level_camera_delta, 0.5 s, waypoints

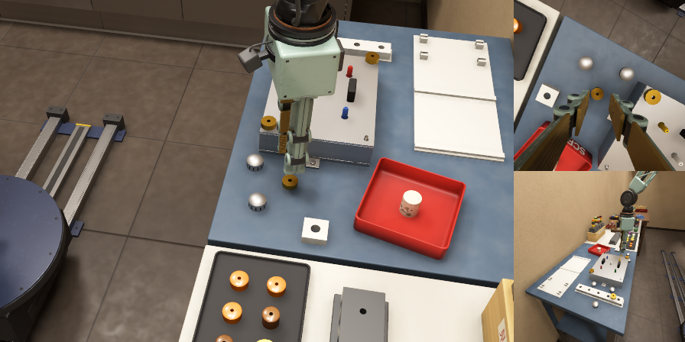R 65 702 679, 0 100 0, -17 0 99, 38. Camera 782, 1 74 67, 100 -1 0

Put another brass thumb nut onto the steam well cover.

R501528496500449500500
